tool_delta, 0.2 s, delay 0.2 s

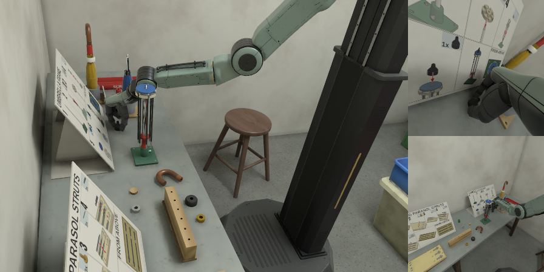R -250 738 1122, 0 100 0, -84 0 54, 10, tips 19 35 149, 21 76 150, 8 52 88, -13 48 78. Base. Camera 757, 6 55 83, 99 -12 0

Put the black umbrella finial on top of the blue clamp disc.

R502500456502500495490t501516496i502483495m500499494r500500496
